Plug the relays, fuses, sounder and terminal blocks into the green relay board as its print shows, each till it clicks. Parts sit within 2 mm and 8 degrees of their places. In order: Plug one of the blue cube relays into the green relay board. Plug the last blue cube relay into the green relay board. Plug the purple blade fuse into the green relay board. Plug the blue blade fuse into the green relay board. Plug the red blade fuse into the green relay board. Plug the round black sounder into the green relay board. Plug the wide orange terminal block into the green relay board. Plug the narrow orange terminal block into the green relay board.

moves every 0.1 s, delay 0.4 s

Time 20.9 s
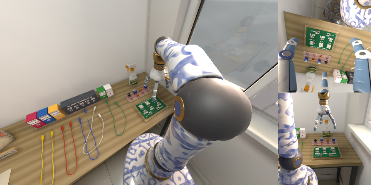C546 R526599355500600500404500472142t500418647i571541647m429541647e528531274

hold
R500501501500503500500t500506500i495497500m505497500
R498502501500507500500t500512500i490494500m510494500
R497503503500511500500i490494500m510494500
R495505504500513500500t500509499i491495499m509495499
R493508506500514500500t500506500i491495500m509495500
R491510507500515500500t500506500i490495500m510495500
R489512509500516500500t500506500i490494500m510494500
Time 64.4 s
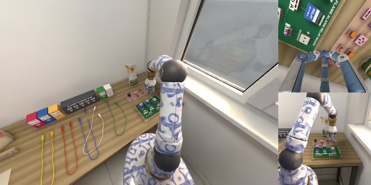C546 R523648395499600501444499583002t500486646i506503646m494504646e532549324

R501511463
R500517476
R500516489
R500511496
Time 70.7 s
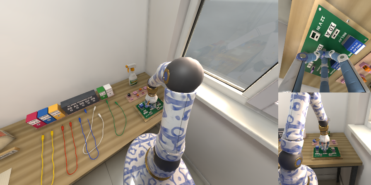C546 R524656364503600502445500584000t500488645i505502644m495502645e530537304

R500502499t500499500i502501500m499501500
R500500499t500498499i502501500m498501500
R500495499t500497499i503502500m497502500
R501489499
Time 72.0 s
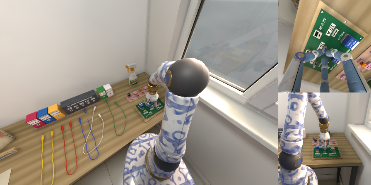C546 R525650362503600502445500584011t500484645i511506645m489506645e530535299

R501501500t500505500i496498500m505497500
R501501500499499502500t500506500i496497500m505497500
R501501500t500506500i496497500m505497500
R501500500499500502500t500506500i496497500m505497500
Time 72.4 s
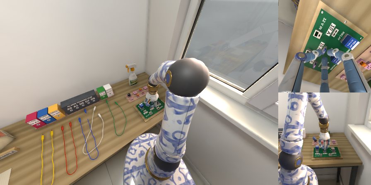C546 R525650362502600502445500584015t500484647i513508647m487508647e530535299

R501500500499500501500t500505500i495497500m505497500
Rt500502499i497498499m502499499
Rt500506497i494497497m507496496
Ri494497497m507496496
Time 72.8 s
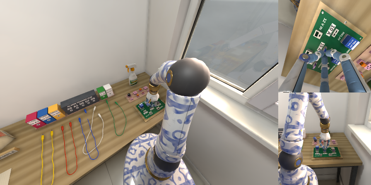C546 R525651362500600501444499583003t500491647i509505647m492505647e531536300

R500502500t500507497
R500503500i494496497
R500504500
R500505500m507495496
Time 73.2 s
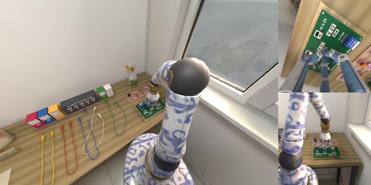C546 R525651362499600500444500583000t500493647i507504647m494504648e531536300

R500507499
R499509499t500505498i494497497m506496497
R499510499t500505497
R500512499m506497497
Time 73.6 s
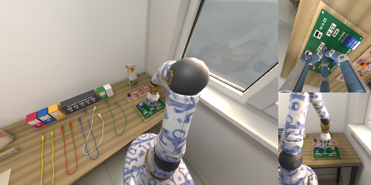C546 R525651363499600500444499583000t500494647i507504647m494504648e531536301

R500512499i495498497
hold
Ri495499498m505498498
Rt500514492i485493491m516492491
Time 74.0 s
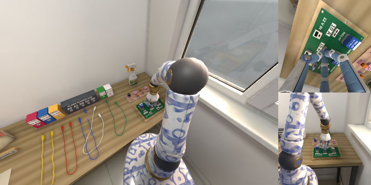C546 R525652363499600501444499583000t500493648i507503647m494503647e531536302

Rt500523485i474487481m526486480
Rt500527482i470484475m531483474
Rm529483475
R500506498t500516489i480489485m520489485
R500502498t500496497i500501497m500500497
R499498499t500484500i515509501m485509501
R499492501i516510502m483510502
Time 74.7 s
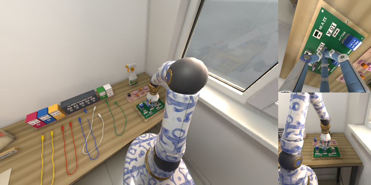C546 R525653363499600501444499583000t500494647i505503645m495503645e531536302

R498485508t500485502
R495482515
R490487527
R486493537
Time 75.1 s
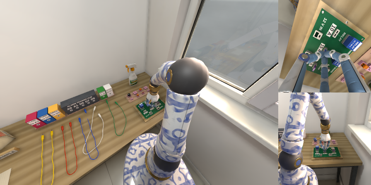C546 R525652362499600500445500583002t500489645i508504644m493504644e531536301

R484500544
R483504547
R483506548501500500500
R483506547
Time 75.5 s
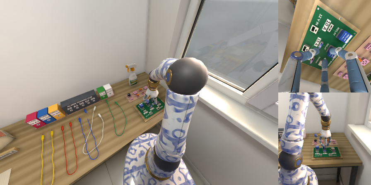C546 R523647367499600500444500583033t500475647i521512647m479513647e531537303

R484508545
R485510540
R489512531
R492512521
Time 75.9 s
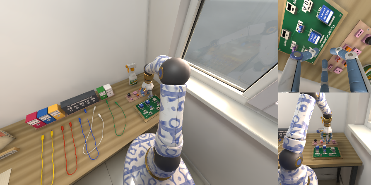C546 R516647387499600499444500583035t500474647i522513647m478513647e529545318

R496510512
R498507505
R500504501
R500502500
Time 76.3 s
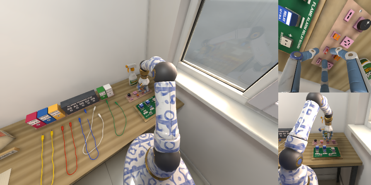C546 R510651403499600499445500583035t500474647i522513647m478513647e526555331

hold
hold
hold
hold
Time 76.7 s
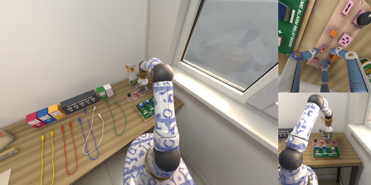C546 R508654407499600500444500583035t500474647i522513647m478513647e525558334

hold
R500504500t500506500i495497500m505497500
R501507500
R501509500t500506500
R501508500t500506500i495497500m505497500
R500505500t500506500i495497500m505497500
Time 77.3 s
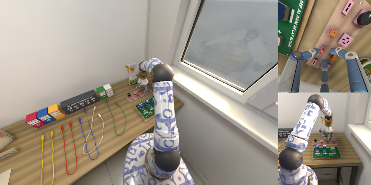C546 R508655407499600500445499583035t500475647i522513647m478513647e525558334

Rt500506500i495497500m505497500
Rt500506500i495497500m505497500
Rt500506500i495497500m505497500
Rt500501500i495497500m505497500
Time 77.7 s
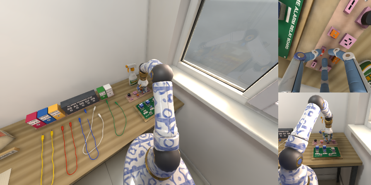C546 R509658407499600500445499583020t500483647i516509647m484510647e525560335

Rt500502499i498499499m502499499
Rt500506497i495497497m505496497
Rt500510495i492495494m508494494
Rt500512494i490493493m510493493
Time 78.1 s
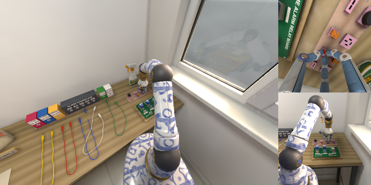C546 R509658407499600500445499583009t500487648i511506647m489507648e525560335

R501500499m508493494
R501500498i492494495m508494495
R501500498
hold
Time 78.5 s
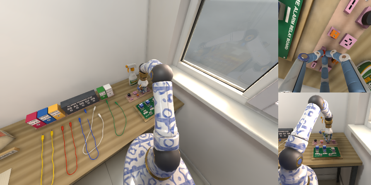C546 R508658407499600500445499583005t500488647i507506646m492506646e525560335

hold
hold
R500496500
R500491499
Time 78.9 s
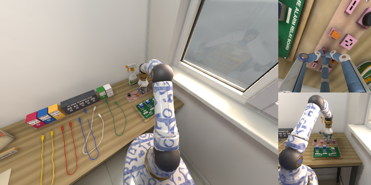C546 R509658406499600500445499583003t500489647i506506645m493506645e525559335

R501485495
R501482488
R501481475
R501483463
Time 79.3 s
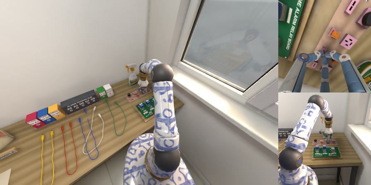C546 R509657406499600500445499583003t500489647i506506645m493506645e525559335

R502486454
R502489451
R501490449
R501490448
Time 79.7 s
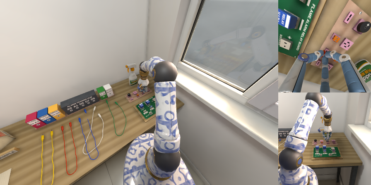C546 R509650399499600500444499583003t500489647i506506645m493506645e526553329

R501492448
R501494450
R501501456
R501509464
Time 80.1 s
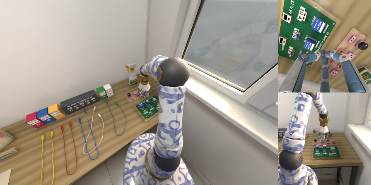C546 R510646379499600501444499583003t500489647i506506645m493506645e527542313

R500516477
R500518487
R500515494
R500510498
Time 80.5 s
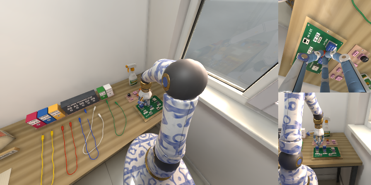C546 R511644361499600501445499583003t500489647i506506645m493506645e527534296

R500505499
R500502500
hold
hold
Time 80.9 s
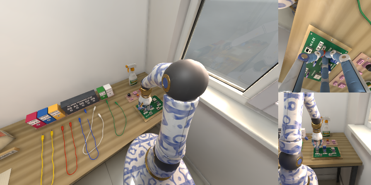C546 R511651354499600500444499583003t500489647i506506645m493506645e527534295

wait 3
R500502499498500499500
R501503498497500498500
R501504499
R501504500
R501504500
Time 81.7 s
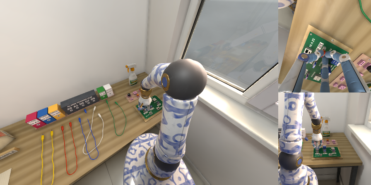C546 R511652354499600500444500583003t500489647i506506645m493506645e527534296

R500504500
R500504500
hold
hold
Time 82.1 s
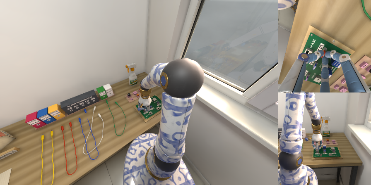C546 R511654354501600497444503583003t500489647i506506645m493506645e527535298

R499504499t500515492i486489490m515489490
Rt500523486i477484480m523484480
R499506500t500524485i475482478m525483478
R499507500t500524485m525483478
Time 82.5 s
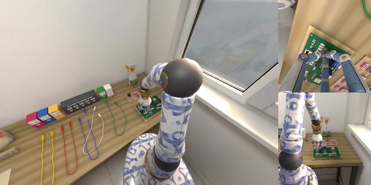C546 R511654354501600497444503583003t500490646i506506645m494506645e527535299

R499509501
R499510501
R499512501
R499514501
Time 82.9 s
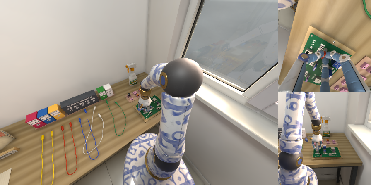C546 R511655354501600497444503583001t500491645i505506644m495506644e527535299

R499514501
Rt500521487
R499513501
hold
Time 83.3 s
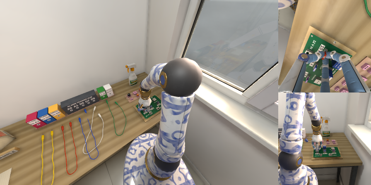C546 R511655354501600497444503583000t500492644i505506644m495506644e526536300

Rt500518490i477481479m524481479
Rt500515493i481483484m519483484
R499512501499500501500t500511496i485486488m515486488
R500512502496500506500t500507498i490489492m510489492
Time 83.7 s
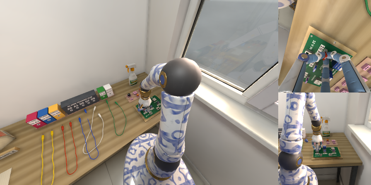C546 R511656354501600497444503583001t500494643i505508644m495508645e526536300

R501512502493500510500t500503500i495492496m505492496
R501512502495500509500t500501501i498493498m502493498
R499512501498500503500
R498512500503500495500
R497511499507500490500m502494499
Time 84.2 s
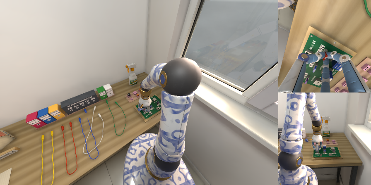C546 R511656354498600495444503583001t500494643i505509645m495508645e527536301

R496511498509500487500
R496511498509500487500
R497511499505500492500
hold
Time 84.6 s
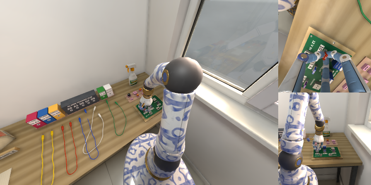C546 R511656354494600492444503583003t500491644i507508646m496508644e528537303

R502509499496500505500t500507498i494495497
R503509500493500510500t500508497i493495496m504495499
R502509500493500510500t500509496i492494495m505494498
R501509500495500506500t500509496m506493498
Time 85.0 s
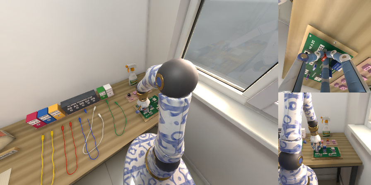C546 R511656354510599504445502583003t500490645i507507646m495507643e524535299

Rt500510495i490493493m506493497
R500509498499500501500t500511495i489492493m507493497
Rt500512494i488492492m508492496
Rt500512494i487491491m509492495
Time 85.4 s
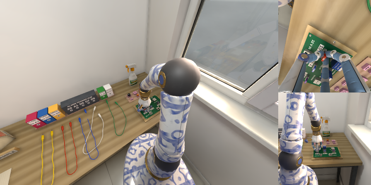C546 R511656354501600498445502583002t500490646i507506646m496506642e526536300

Rt500509495i490493493m507493496
R500507498t500503499i497497498m503498499
R500505498t500499500i501500500m500500501
R500503498t500498500i501501500m499501500
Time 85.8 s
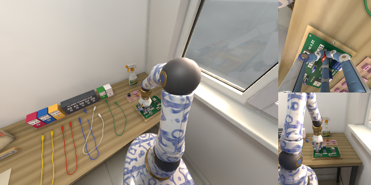C546 R511657354499600497445502583001t500490646i507506645m496506642e527536301

R499502499t500498500i502501500m498501501
Rt500498500i502501500m497501501
R500500499t500496500i503502500m496502501
R501494499t500496500m495503501
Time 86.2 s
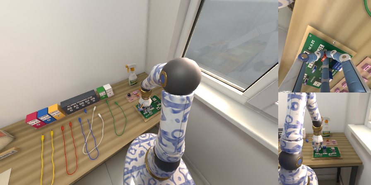C546 R511656354499600496445502583003t500489646i508506645m496506642e527536301

R501488499m495503501
R501485499i502501500m497501501
R500487499t500499500i503500500m497500502
R500493499i503500501m496500503
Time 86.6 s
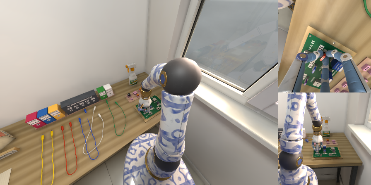C546 R511656354499600496445503583007t500487646i510508646m494507642e527536300

R500497500t500499501m496500503
hold
Rm498500501
Ri501500500
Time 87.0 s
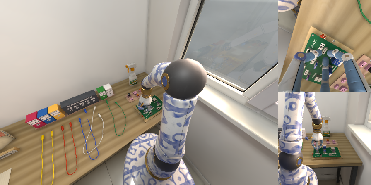C546 R512652353499600496445503583014t500484646i512509646m490509643e527535296

hold
hold
hold
R500498500
